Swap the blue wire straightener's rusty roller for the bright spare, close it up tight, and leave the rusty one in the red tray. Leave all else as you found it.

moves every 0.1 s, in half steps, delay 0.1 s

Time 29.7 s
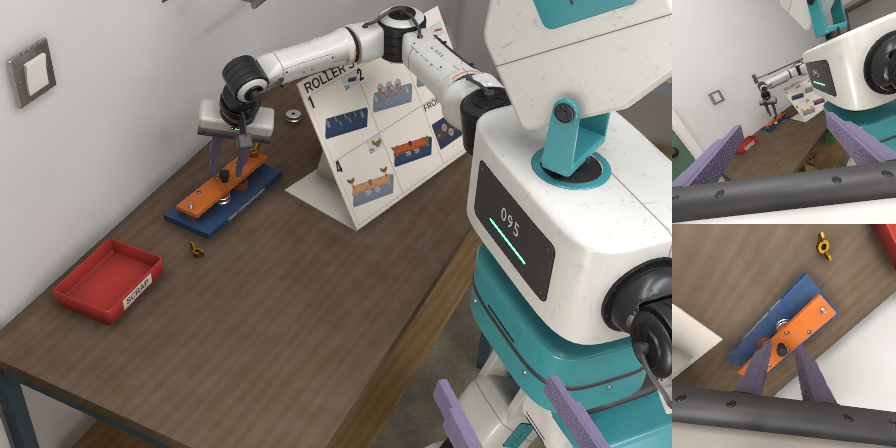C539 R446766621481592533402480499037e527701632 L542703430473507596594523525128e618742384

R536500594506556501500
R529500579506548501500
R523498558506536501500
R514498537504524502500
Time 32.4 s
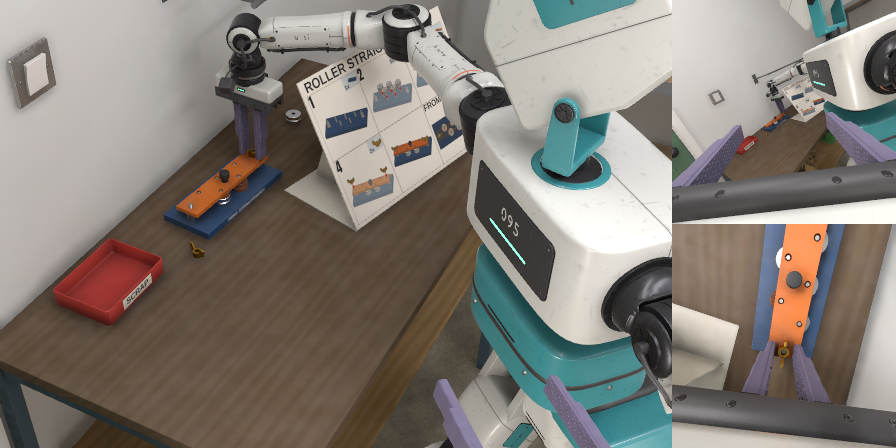C539 R456777647500600500414500551028e529701633 L542703430473507596594523525128e618742384

hold
R500500500498500501472
hold
hold
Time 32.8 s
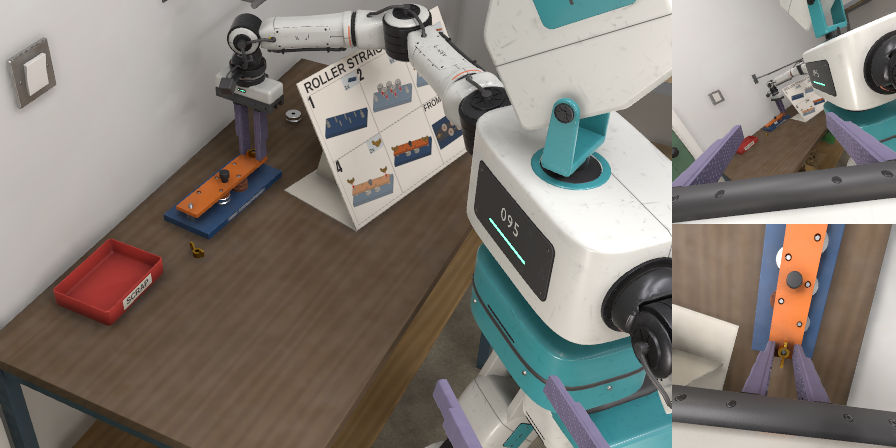C539 R456777647500600500414500552028e529701633 L542703430473507596594523525128e618742384

hold
hold
hold
R500500500502476499500
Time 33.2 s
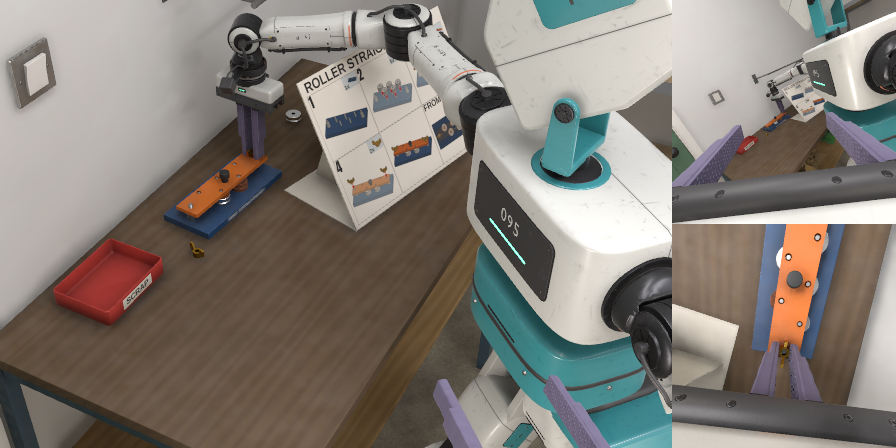C539 R456777647500600500414500552016e529701633 L542703430473507596594523525128e618742384

R500500500500432500500
R500500500500402500500
R500500500500394500500
R500500500500416500530
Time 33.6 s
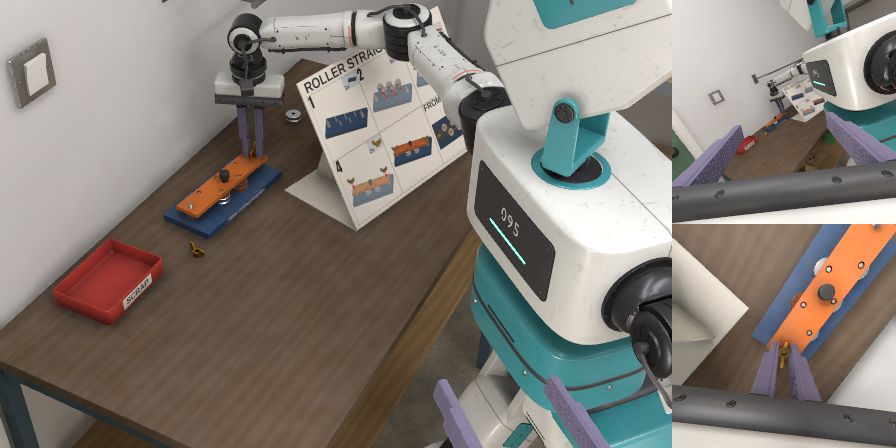C539 R456777647500600500400500501016e529701633 L542703430473507596594523525128e618742384

R498500501500458500500
hold
hold
hold
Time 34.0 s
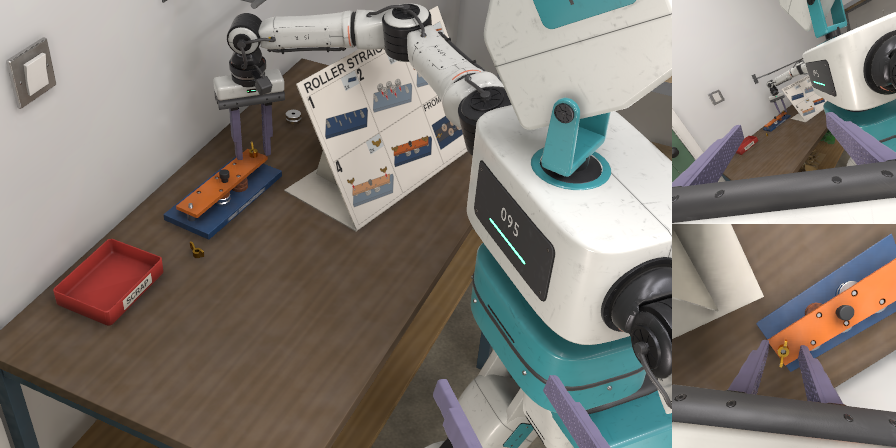C539 R456777647500600500404500472046e529701633 L542703430473507596594523525128e618742384

hold
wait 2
R500488500
R503478498499500498500
R512480493490500487500
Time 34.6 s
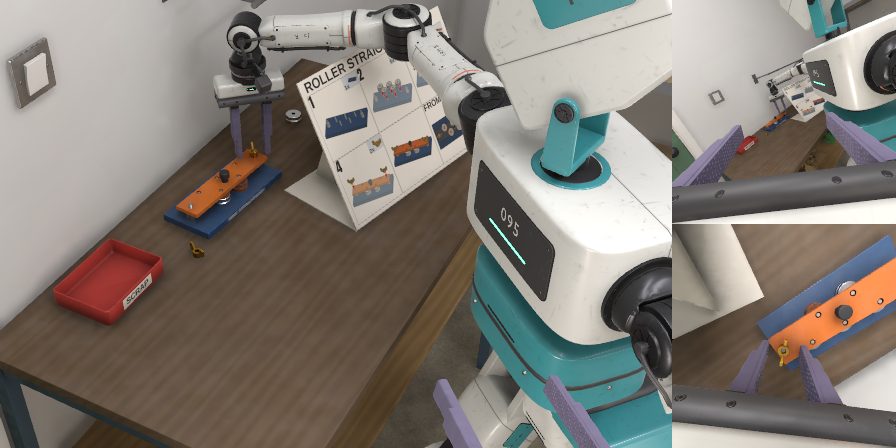C539 R456775647500600500404500473046e529701633 L542703430473507596594523525128e618742384

R526490484481502476500
R540498473488512484500
R553500471500520497500
R553498493506526501500
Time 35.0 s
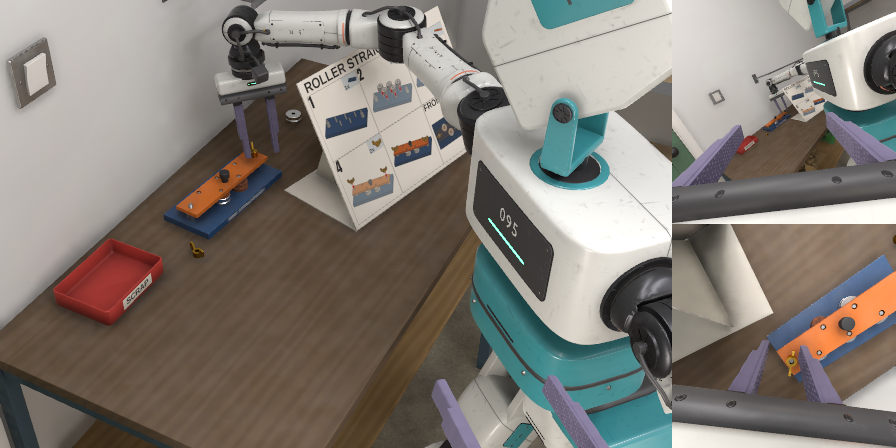C539 R462774643510599491403508478046e527702632 L542703430473507596594523525128e618742384

R539498517503526498500
R514500540499526493500
R490500549498528491500
R469500548499528493500
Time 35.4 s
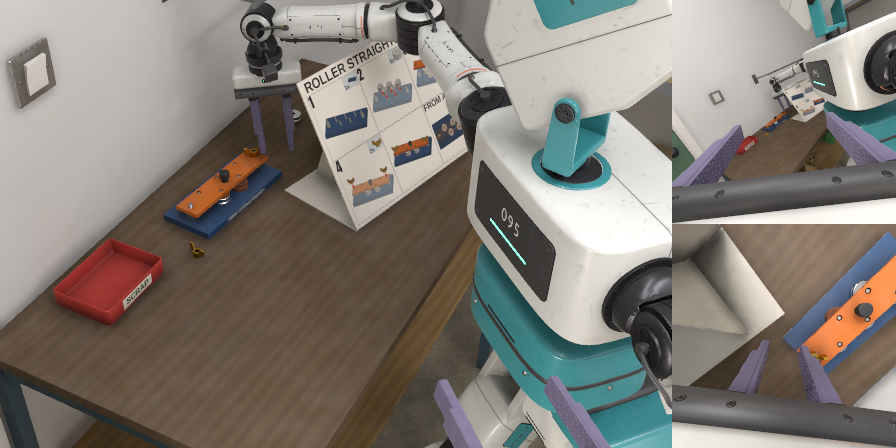C539 R468773647510599491401510497046e535699635 L542703429473507596594523525128e618742384

R457500536501526494500
R454498506505526496500
R457500475506526498500
R473500450506526501500
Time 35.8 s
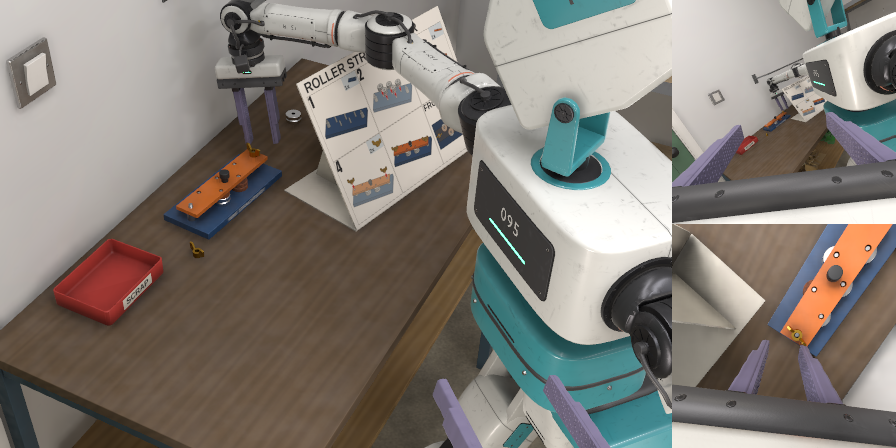C539 R459773651512599489403514520046e520704629 L542703430473507596594523525128e618742384

R493500437507526502500
R515500435508526504500
R532500444507526505500
R540500471505526503500
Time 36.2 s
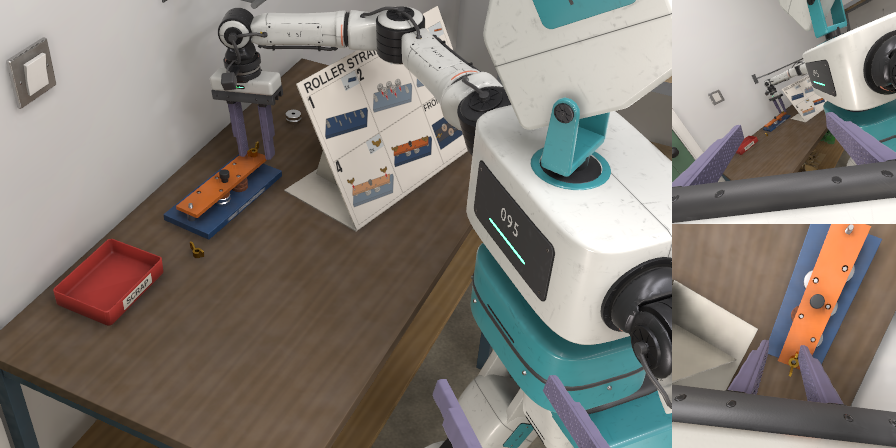C539 R459773639508599494408510537047e526702632 L542703430473507596594523525128e618742384

R541500501503526500500
R529500533499526498500
R514500553498526497500
R496500559499526496500
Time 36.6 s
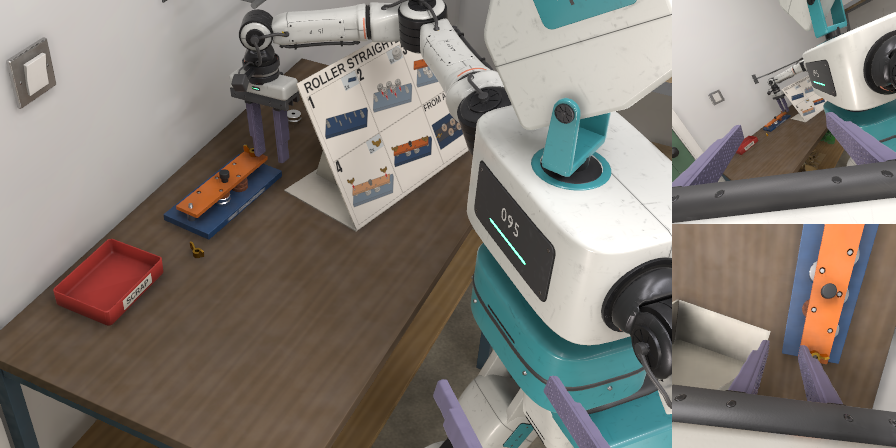C539 R466773641506600494417509554046e536698635 L542703429473507596594523525128e618742384

R480500552502526496500
R461500525503526498500
R449500497504528499500
R451500464507526502500
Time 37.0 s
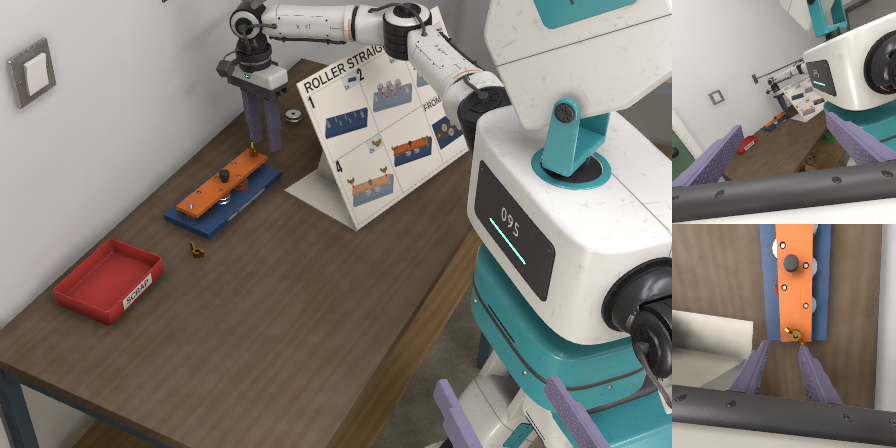C539 R461773649508599492429511570046e529701633 L542703430473507596594523525128e618742384

R462500443508526504500
R479500435507526505500
R498502440505526506500
R521502463506524508500
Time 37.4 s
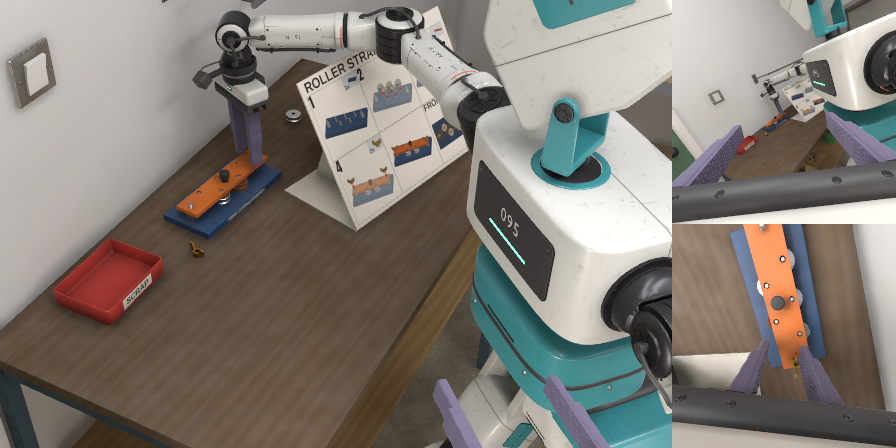C539 R455773638504600497445505583047e526702632 L542703430473507596594523525128e618742384

R540502486506526508500
R543500519504526505500e553486519
R538500541500526500500
R521500552499528498500
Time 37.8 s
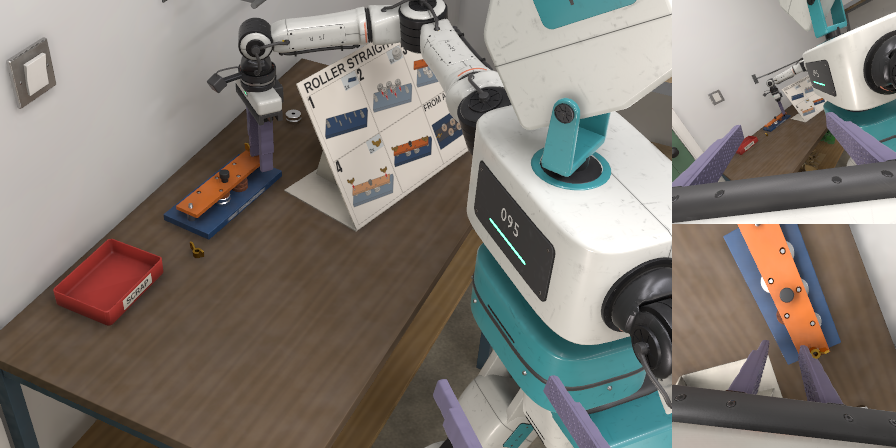C539 R462773637499600500461499592046e536698635 L542703429473507596594523525128e618742384

R504500553499528498500
R477500541502526499500
R451500518503526500500
R439500487501526502500
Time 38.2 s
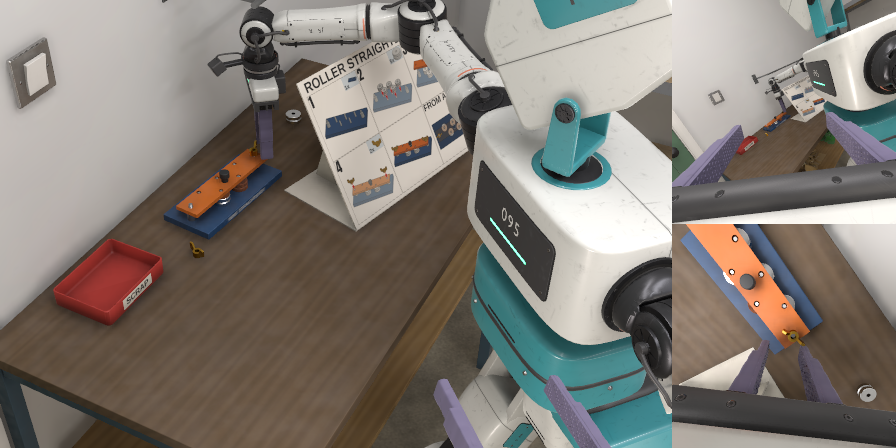C539 R460773646500600499481501598046e536699635 L542703430473507596594523525128e618742384

R438500467501526502500
R451498455501526502500
R472498448500526500500
R502498455498524501500
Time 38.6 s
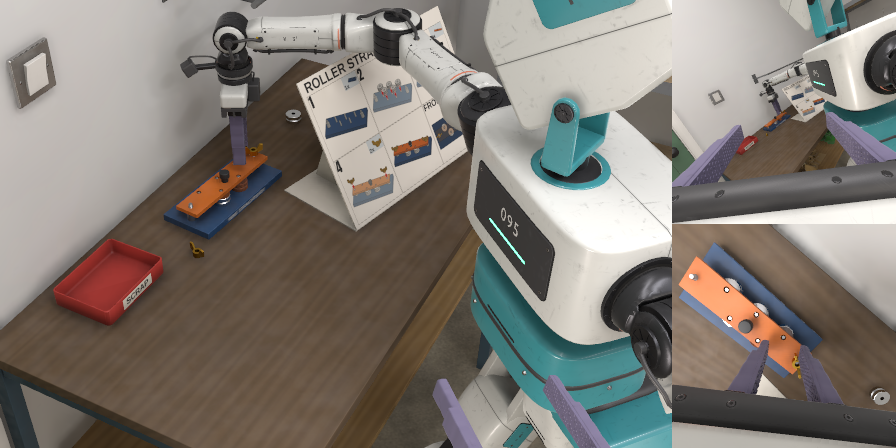C539 R450773639500600500502500600047e525702631 L542703430473507596594523525128e618742384

R530500471500524500500
R551500500500526500500
R555500521500526500500
R543500535499526498500
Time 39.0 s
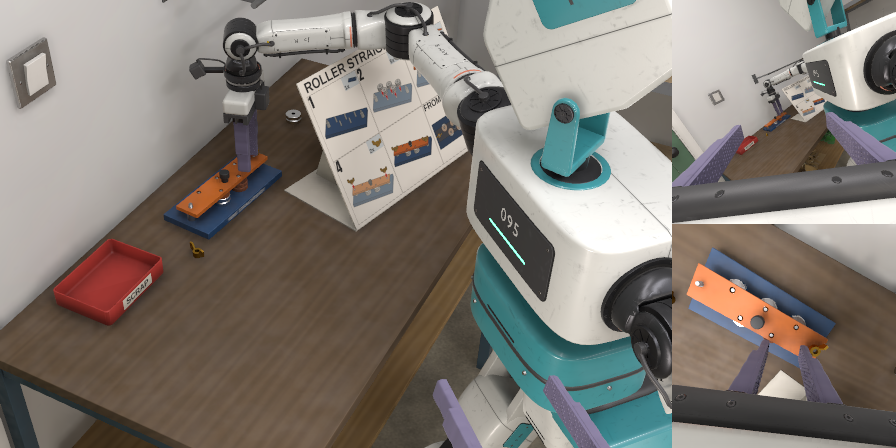C539 R456773635500600500521500598046e530700633 L542703430473507596594523525128e618742384

R524500543500528500500
R496500547501528502500
R464500541502526503500
R439500520502526503500
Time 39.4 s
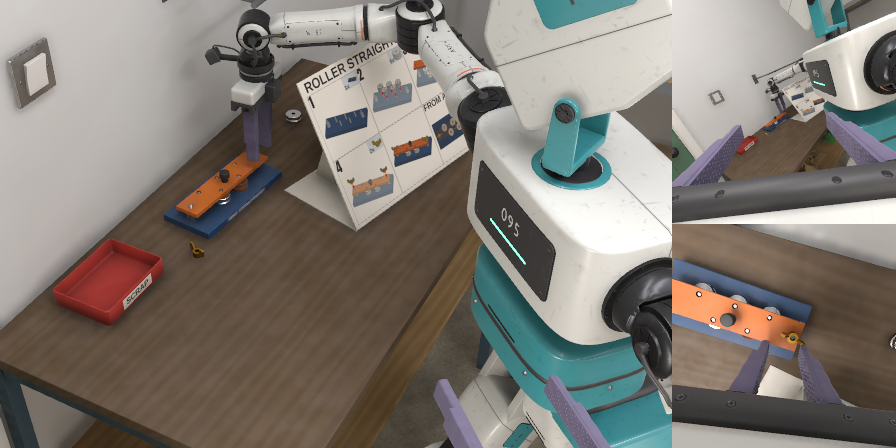C539 R458773644498600500540500592046e535699635 L542703430473507596594523525128e618742384

R429500500502526503500
R439500482502526503500
R457498468502526503500
R485498458501524504500
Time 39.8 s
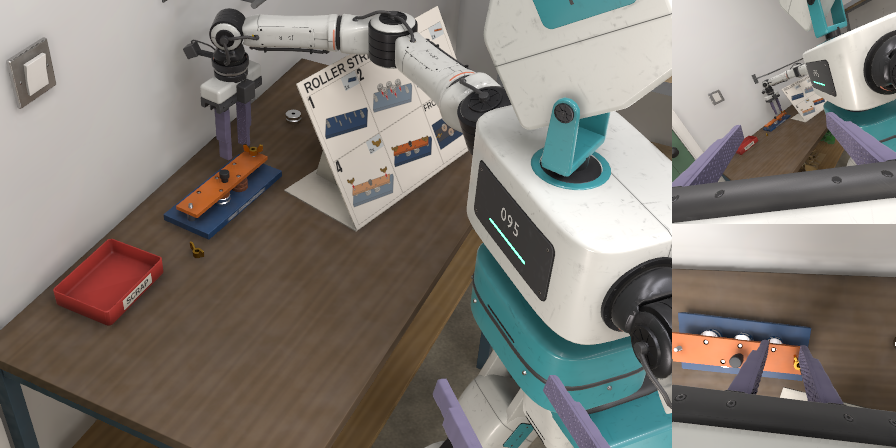C539 R446773644498600502558500582047e522703630 L542703430473507596594523525128e618742384

R517498461502524503500
R547498476500526503500
R558498490498526501500
R553500512497526500500
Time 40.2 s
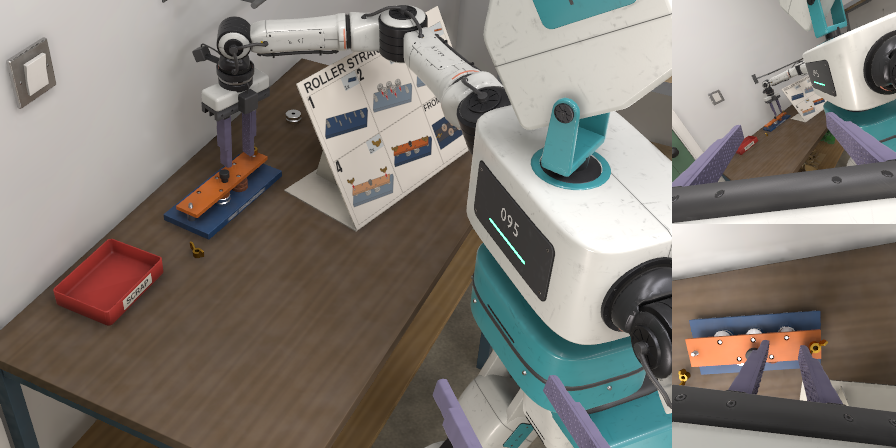C539 R451772637495600503572501569046e527701632 L542703430473507596594523525128e618742384

R536500530497526500500
R512500547499528498500
R482498555500528500500
R454500549501526502500
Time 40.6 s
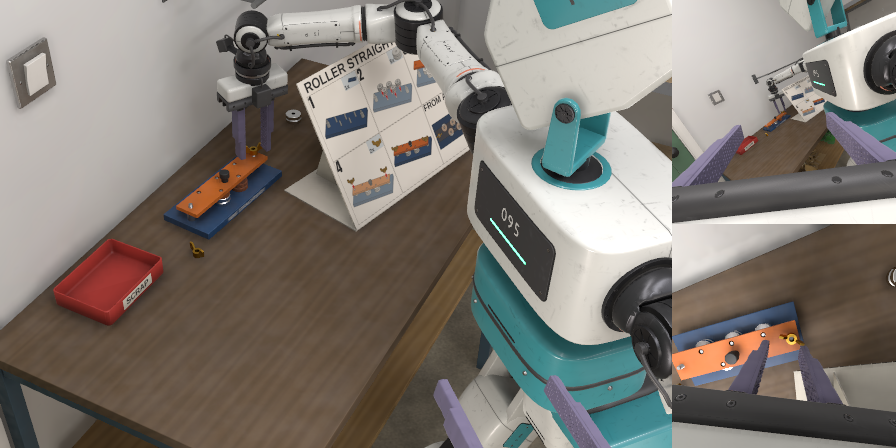C539 R456772644496600503585502553046e534698635 L542703429473507596594523525128e618742384

R447500537501524502496
R492502503498514497500
R544502481494504492500
R546500484495500494500
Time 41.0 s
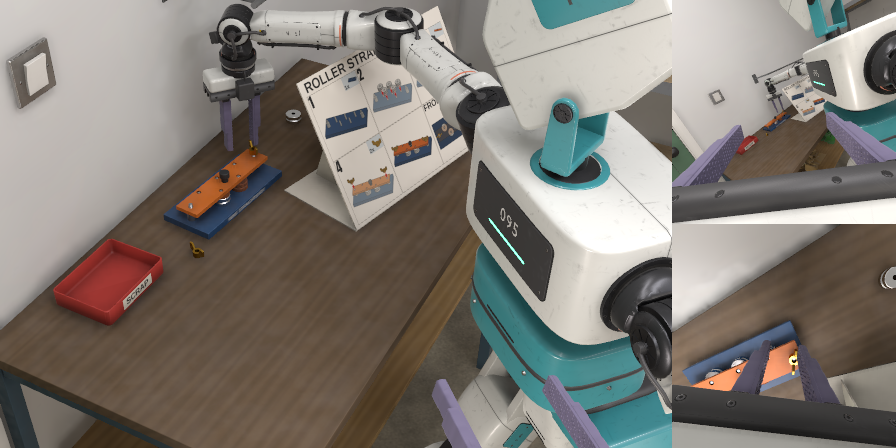C539 R452773648498600502591501540042e525702631 L542703430473507596594523525128e618742384

hold
R500502497
hold
hold
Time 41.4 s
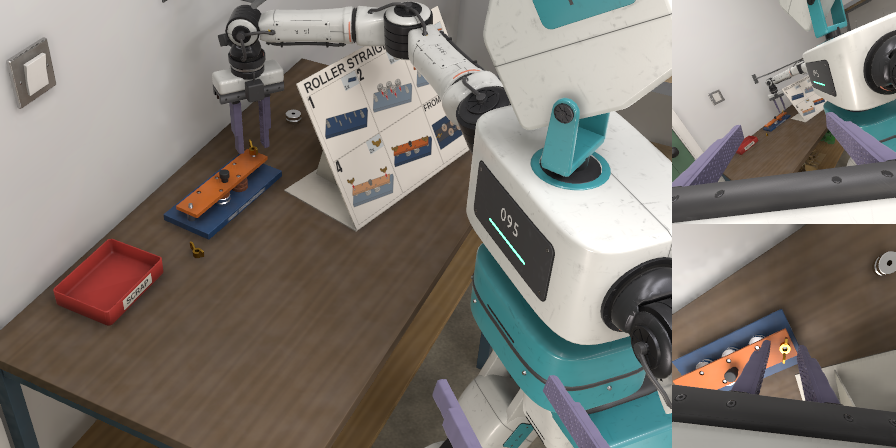C539 R456773647500600500591500541042e530700633 L542703430473507596594523525128e618742384

R500500500
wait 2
R501510502500498500486
R503520500500494500500
R502516499
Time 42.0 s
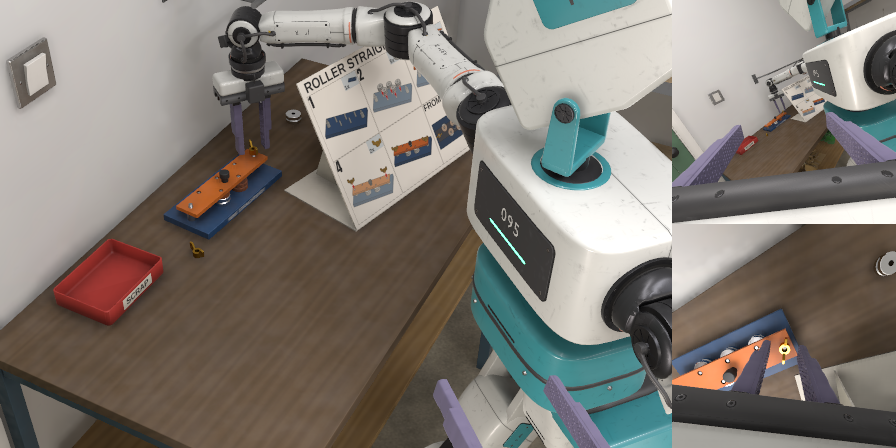C539 R456774647500600500591500542042e529700633 L542703430473507596594523525128e618742384

R500506500
hold
hold
R500500500500500500472
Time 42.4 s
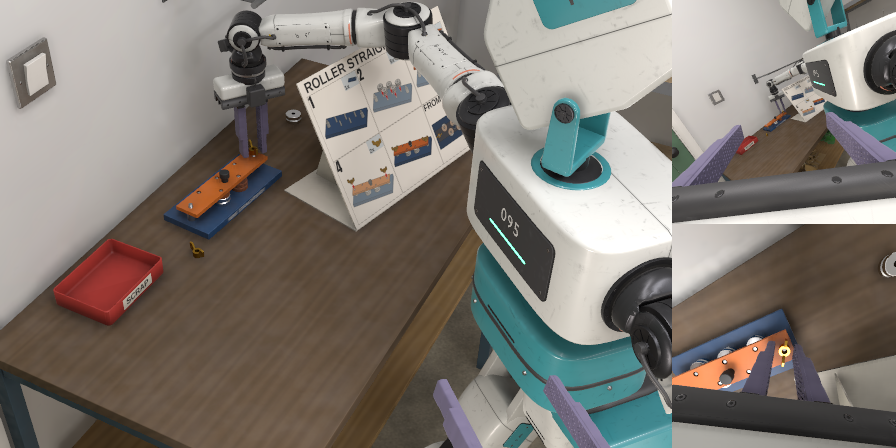C539 R456776647500600500590500543028e529700633 L542703430473507596594523525128e618742384

hold
hold
hold
R499500498500492500500
R499500498500454500500
